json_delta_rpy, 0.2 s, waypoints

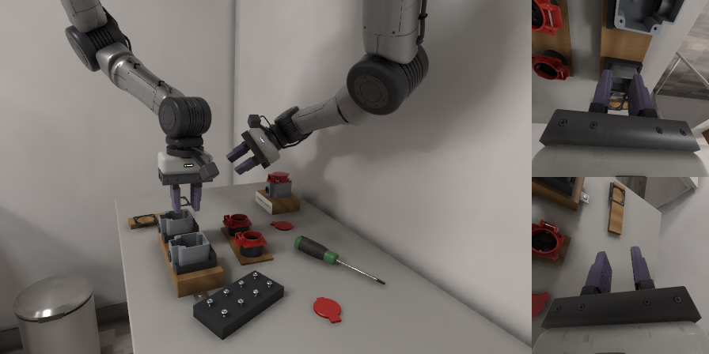R 397 58 150, -41 71 -58, 34 70 62, 30. L 179 71 116, -2 2 -100, -70 71 2, 26. Base. Camera -353 -271 372, 91 30 -30, 33 -94 4

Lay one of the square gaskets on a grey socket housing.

{"right": {"rotation": {"roll": 0.1, "pitch": -0.1, "yaw": 0.0}}, "left": {"position": {"x": -0.8, "y": -1.2, "z": -10.0}, "rotation": {"roll": 0.0, "pitch": -0.1, "yaw": 0.0}, "grip": 0.26}, "base": {"forward": -0.1, "left": -0.2, "turn_left": 0.0}}
